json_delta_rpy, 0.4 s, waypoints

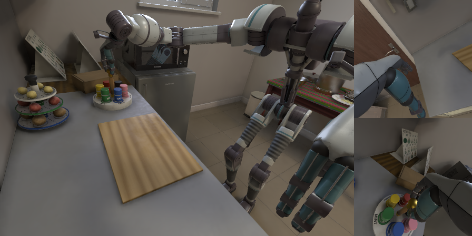R 727 -600 1009, 0 0 -100, 1 -100 0, 32, tips 21 31 153, 30 84 155, 5 84 155. L 721 318 1079, 0 0 -100, -100 0 0, 119, tips 22 14 152, 30 -130 154, 6 -130 154. Base. Camera 1030 312 1311, -56 -63 -53, -78 61 10

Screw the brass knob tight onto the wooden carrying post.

{"right": {"position": {"x": 0.1, "y": 0.0, "z": 0.1}, "rotation": {"roll": -0.1, "pitch": 0.1, "yaw": 0.0}, "grip": 0.34, "thumb": {"thumb_x": -0.1, "thumb_y": -3.7, "thumb_z": 0.0}, "index": {"index_x": 0.0, "index_y": 4.0, "index_z": 0.0}, "middle": {"middle_x": 0.0, "middle_y": 4.0, "middle_z": 0.0}}, "left": {"position": {"x": 0.2, "y": 0.2, "z": -0.3}}, "base": {"forward": 0.1, "left": 0.0, "turn_left": 0.0}}
